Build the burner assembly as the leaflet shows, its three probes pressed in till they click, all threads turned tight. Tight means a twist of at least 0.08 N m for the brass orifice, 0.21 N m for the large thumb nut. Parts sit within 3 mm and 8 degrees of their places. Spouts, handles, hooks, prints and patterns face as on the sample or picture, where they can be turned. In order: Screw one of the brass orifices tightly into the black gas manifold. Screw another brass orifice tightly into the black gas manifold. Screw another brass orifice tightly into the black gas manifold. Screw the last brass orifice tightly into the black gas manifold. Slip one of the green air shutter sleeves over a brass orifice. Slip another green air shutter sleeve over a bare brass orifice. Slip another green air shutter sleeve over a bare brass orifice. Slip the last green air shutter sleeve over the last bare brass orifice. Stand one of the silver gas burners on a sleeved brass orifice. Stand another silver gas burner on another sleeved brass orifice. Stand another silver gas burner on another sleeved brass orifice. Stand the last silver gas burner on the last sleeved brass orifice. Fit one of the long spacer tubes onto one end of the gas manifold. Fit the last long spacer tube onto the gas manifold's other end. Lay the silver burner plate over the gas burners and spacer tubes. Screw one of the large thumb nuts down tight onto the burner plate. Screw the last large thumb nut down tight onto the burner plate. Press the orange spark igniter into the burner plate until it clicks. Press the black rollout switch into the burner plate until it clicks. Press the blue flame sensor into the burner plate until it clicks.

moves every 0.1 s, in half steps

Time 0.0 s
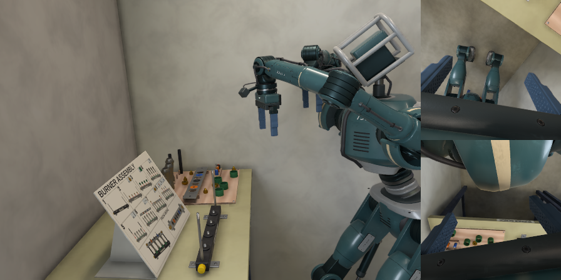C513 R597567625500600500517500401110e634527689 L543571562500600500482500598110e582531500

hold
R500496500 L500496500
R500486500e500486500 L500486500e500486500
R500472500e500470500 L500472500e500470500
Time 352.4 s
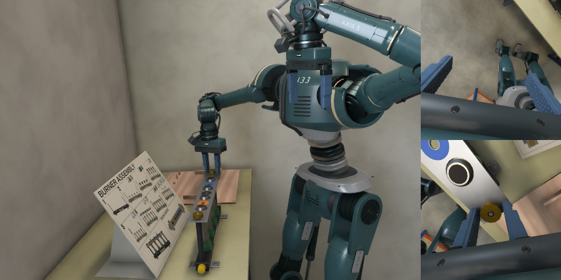C513 R494611588501600499410501544036e496558663 L556536474500600500460500592110e614515443

R500500500500394502500
R500500500500392502500
R500500500500392500500e498490502
R500500500500392500500
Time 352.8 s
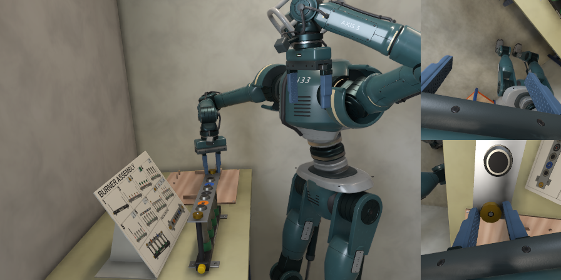C513 R494611588500600499406500467036e495556663 L556536474500600500460500592110e614515443

R500500500500394500500
R500500500500392500500
R500500500500392500500
R500500500500392500500
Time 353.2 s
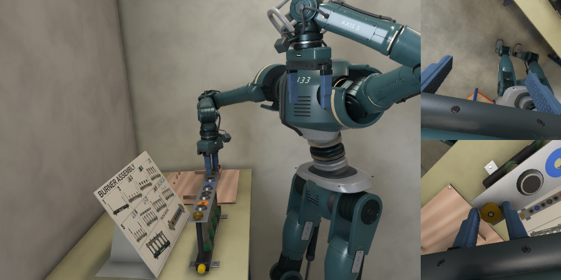C513 R494611588501600499457499410036e495555663 L556536474500600500460500592110e614515443

R500500500500394500500e496488499
R500500500500392500500
R500500500500392500500
R500500500500394500500
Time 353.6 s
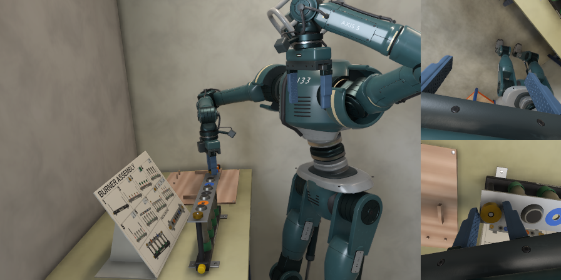C513 R494611588501600499534499406036e494553663 L556536474500600500460500592110e614515443

R500500500500394500500
R500500500500392500500
R500500500500398500500
R500500500500426500500
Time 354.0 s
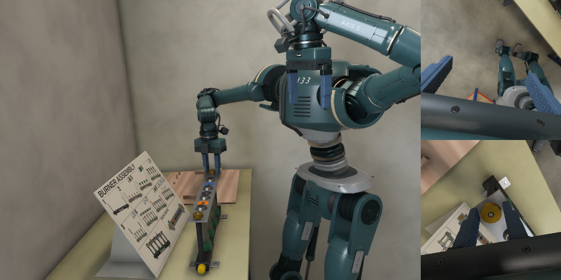C513 R494611588501600499590499456036e494552663 L556536474500600500460500592110e614515443

R500500500500458500500
R500500500500484500500
R500500500500496500500
hold
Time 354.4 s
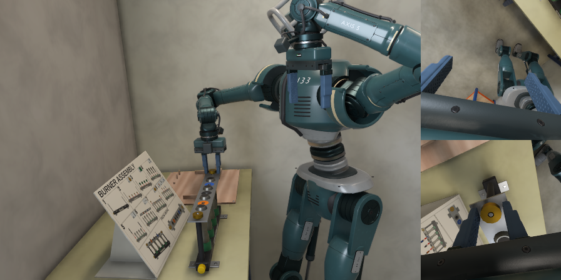C513 R494611588501600499597499475036e494552663 L556536474500600500460500592110e614515443

R500500500500500500464
hold
hold
hold
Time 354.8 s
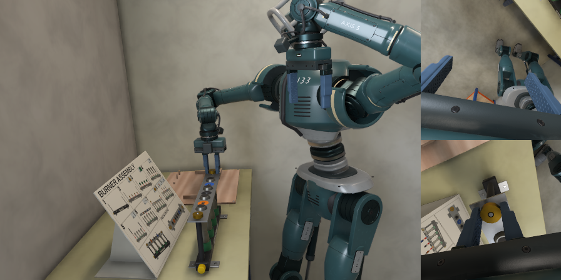C513 R494611588501600499597499475029e494552663 L556536474500600500460500592110e614515443

hold
hold
R500500500500544500500e500494502
R500500500500588500500
R500500500500606500500
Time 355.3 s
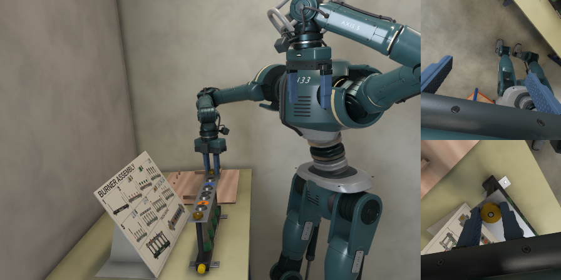C513 R494611588501600499579498438029e494552663 L556536474500600500460500592110e614515443

R500500500500608500500
R500500500500608500500
R500500500500608500500
R500500500500608500500
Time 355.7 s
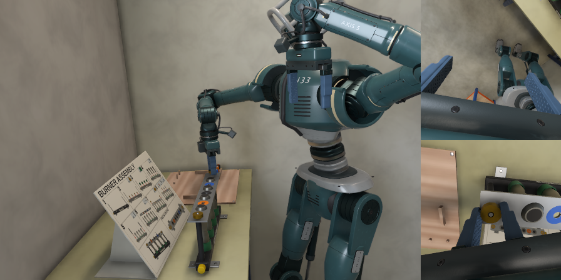C513 R494611588501600499511499401029e495554663 L556536474500600500460500592110e614515443

R500500500500608500500
R500500500500608500500e500500500
R500500500500608498500
R500500502500608498500
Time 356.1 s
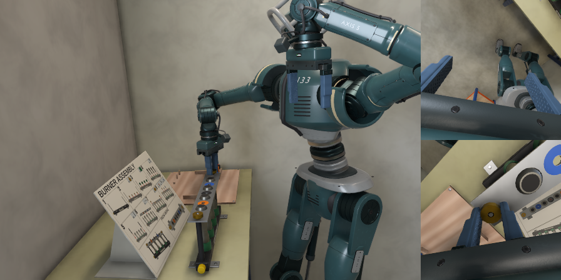C513 R494611588501600498437500423029e495555663 L556536474500600500460500592110e614515443

R500500502500608500500
R500500502502606500500
R500500500500608500500
R500500500500608500500
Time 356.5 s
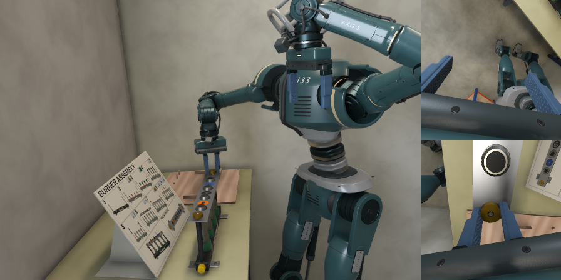C513 R494611588500600498400500491027e496557663 L556536474500600500460500592110e614515443

R500500500500608500500e500502500
R500500500500606498500
R500500500500606498500
R500500500500608500500
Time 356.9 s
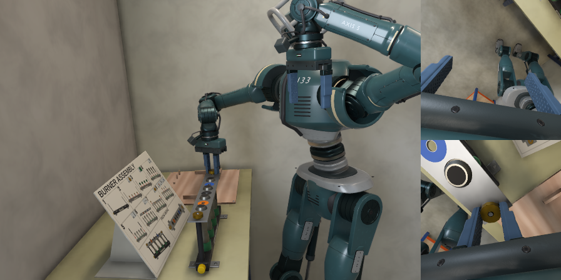C513 R494611588500600499423501564027e496558663 L556536474500600500460500592110e614515443

R500500500500608500500
R500500500500608500500
R500500500500608500500e500504498
R500500500500608500500
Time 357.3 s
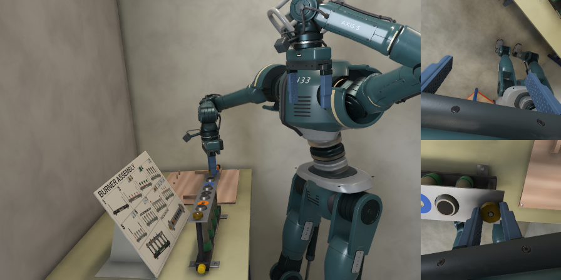C513 R494611588500600499491501600027e496560663 L556536474500600500460500592110e614515443

R500500500500608498500
R500500502500608498500
R500500502500602500500
R500500502500574500500
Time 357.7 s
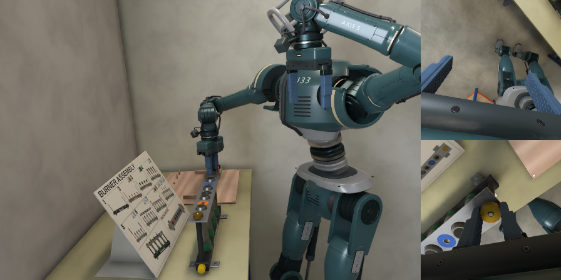C513 R494611588500600499561500579027e497562663 L556536474500600500460500592110e614515443

R500500502500542500510
R500500502500518500509
hold
hold
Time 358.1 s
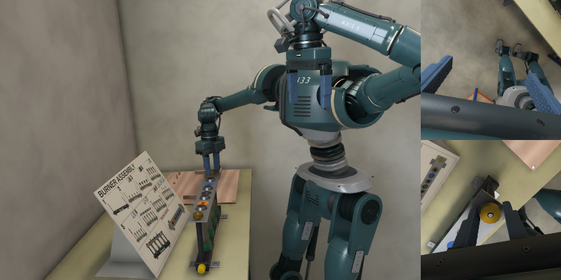C513 R494612588500600499571500571036e497562663 L556536474500600500460500592110e614515443

R500500498500492500500
R500500500500456500500
R500500500500416500500e496486501
R500500500500396500500
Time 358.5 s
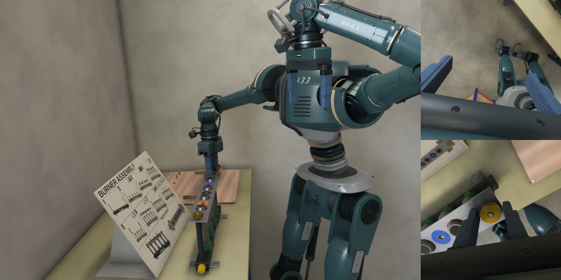C513 R494612588501600499537501593036e497561663 L556536474500600500460500592110e614515443

R500500500500392500500
R500500500500392500500
R500500500500392500500
R500500500500392500500
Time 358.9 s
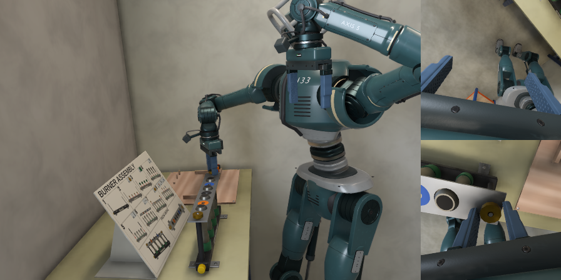C513 R494612588501600499459501591036e496560663 L556536474500600500460500592110e614515443

R500500500500394500500
R500500500498394502500
R500500500498392500500
R500500500500392500500e496486499
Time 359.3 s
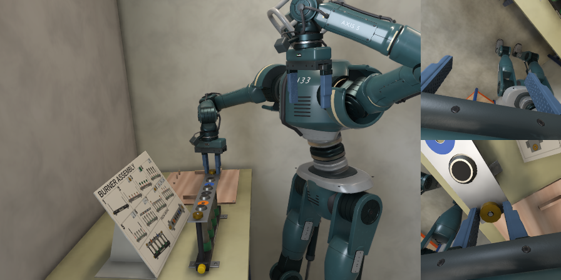C513 R494612588501600499406501535036e496558663 L556536474500600500460500592110e614515443

R500500500500392500500
R500500500500392500500
R500500500500392500500
R500500500498394500500
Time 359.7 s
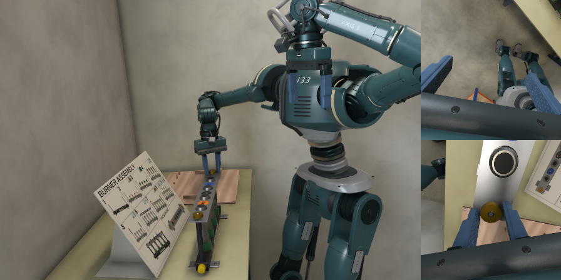C513 R494612588501600499409500458036e495556663 L556536474500600500460500592110e614515443

R500500500498394500500
R500500500500392502500
R500500500500392502500
R500500500500392500500e496486499
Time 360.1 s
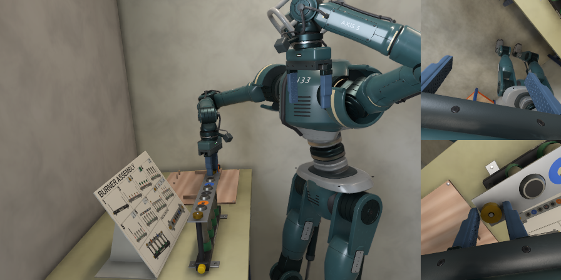C513 R494612588501600498466499406036e495555664 L556536474500600500460500592110e614515443

R500500500500392500500
R500500500500392500500
R500500500500394500500
R500500500500394500500
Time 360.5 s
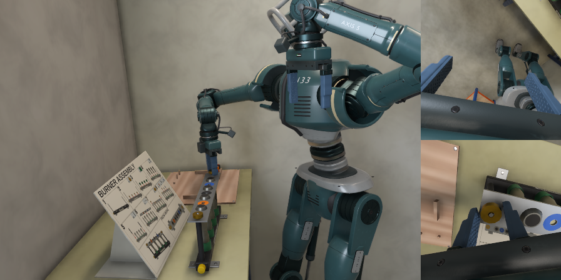C513 R494612588501600499543498410036e495553663 L556536474500600500460500592110e614515443

R500500500500392500500
R500500500500392500500
R500500500500398502500
R500500500500426502500
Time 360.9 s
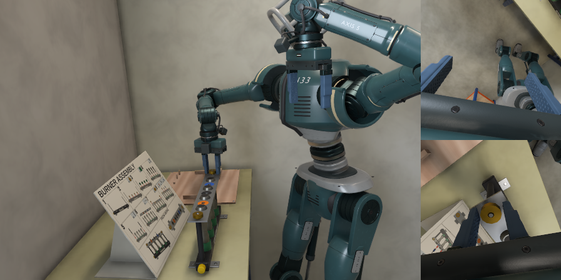C513 R494612588501600499593499463036e494552663 L556536474500600500460500592110e614515443

R500498500500460500500
R500500500500484500500
R500500500
hold
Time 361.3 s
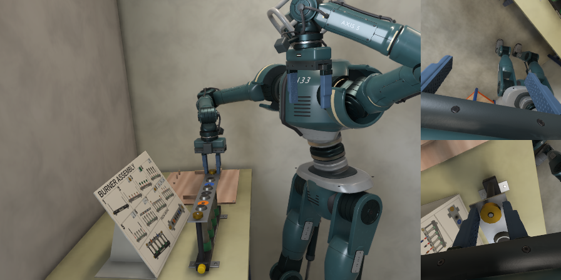C513 R494612588501600499597499475036e494552663 L556536474500600500460500592110e614515443

R500500500500500500464
hold
hold
hold
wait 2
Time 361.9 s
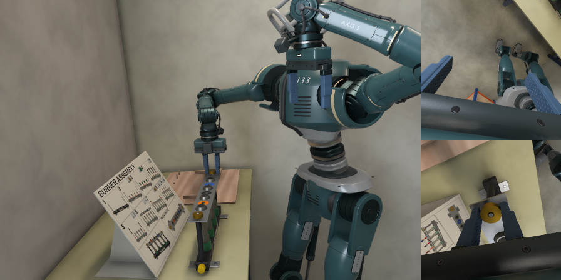C513 R494612588501600499597499475029e494552663 L556536474500600500460500592110e614515443

R500500500500544500500
R500500500500588498500e500500500
R500500500500606498500
R500500500500608500500
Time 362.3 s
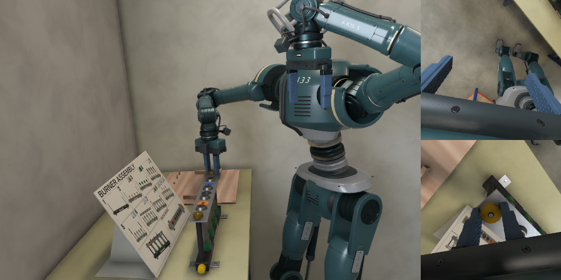C513 R494612588501600499572499431029e494552663 L556536474500600500460500592110e614515443

R500500500500608500500
R500500500500608500500
R500500500500608500500
R500500500500608500500e500498502
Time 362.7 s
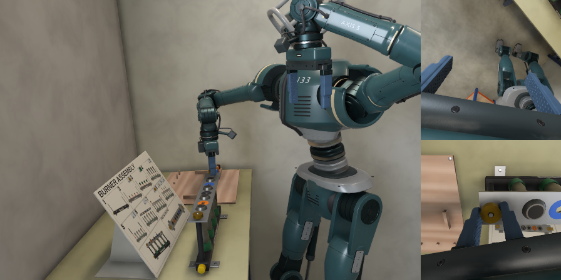C513 R494612588501600499501499400029e495555663 L556536474500600500460500592110e614515443

R500500500500608500500
R500500502500608500500
R500500502500608500500
R500500502500606500500
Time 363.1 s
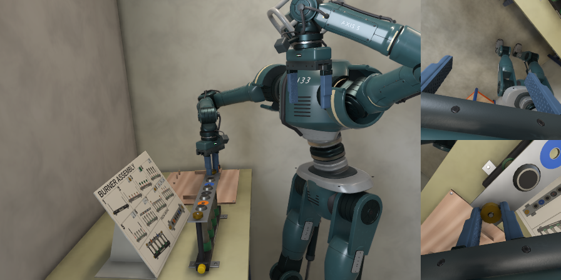C513 R494612588501600499430500429029e495555663 L556536474500600500460500592110e614515443

R500500502500608500500
R500500502500608500500
R500500502500608500500
R500500502500608500500e502502502
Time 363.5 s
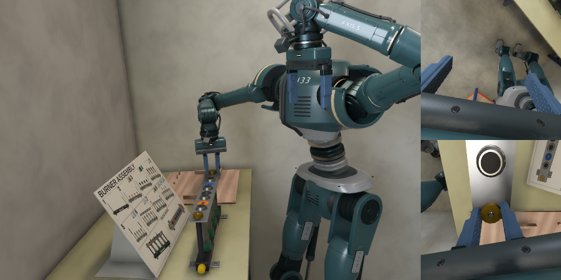C513 R494612588500600499400500500029e495557663 L556536474500600500460500592110e614515443

R500500502500608500500
R502500502500608500500
R502500502500608500500
R502500502500608498500
